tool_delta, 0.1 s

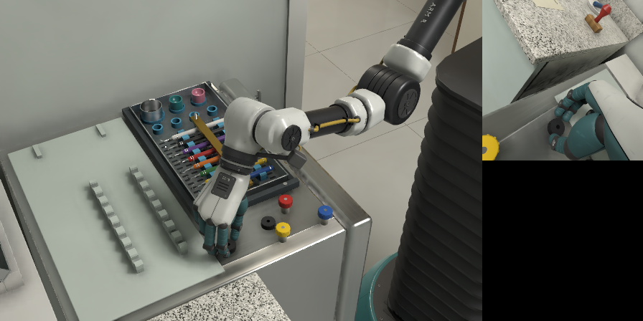R -35 882 772, 0 100 -1, -52 -1 -85, 26, tips 15 27 125, 24 68 125, 7 68 125, -10 40 66, -21 39 60. Base. Camera 901, -1 67 75, 100 1 0

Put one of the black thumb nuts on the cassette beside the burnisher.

R501499505500500500491t500505500i500495500m500495500r500500500l499500500 B500500500
